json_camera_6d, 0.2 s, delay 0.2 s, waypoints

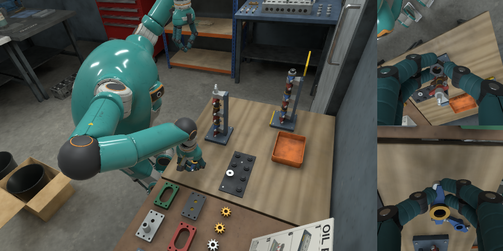R 12 155 891, 10 61 78, -94 -21 28, 5, tips 0 -12 144, 12 8 146, -12 12 146. L -8 -316 948, 8 73 68, 82 -44 37, 7, tips 0 12 145, 12 -12 146, -12 -14 147. Base. Camera 780, -10 -73 -68
{"right": {"position": [0.012, 0.155, 0.891], "rotation": [-0.340, 0.761, -0.552, -0.935, -0.211, 0.283], "gripper": 0.005, "thumb": [0.000, -0.012, 0.144], "index": [0.012, 0.008, 0.146], "middle": [-0.012, 0.012, 0.146]}, "left": {"position": [-0.008, -0.316, 0.948], "rotation": [-0.571, -0.525, 0.631, 0.817, -0.440, 0.373], "gripper": 0.007, "thumb": [0.000, 0.012, 0.145], "index": [0.012, -0.012, 0.146], "middle": [-0.012, -0.014, 0.147]}, "base": [0.000, 0.000, 0.000]}

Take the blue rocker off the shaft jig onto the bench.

{"right": {"position": [0.016, 0.186, 0.919], "rotation": [-0.340, 0.762, -0.552, -0.935, -0.209, 0.286], "gripper": 0.000, "thumb": [0.000, 0.012, 0.131], "index": [0.012, -0.010, 0.136], "middle": [-0.012, -0.010, 0.136]}, "left": {"position": [-0.009, -0.315, 0.948], "rotation": [-0.569, -0.526, 0.632, 0.818, -0.439, 0.371], "gripper": 0.000, "thumb": [0.000, 0.005, 0.142], "index": [0.012, -0.007, 0.144], "middle": [-0.012, -0.008, 0.145]}, "base": [0.000, 0.000, 0.000]}
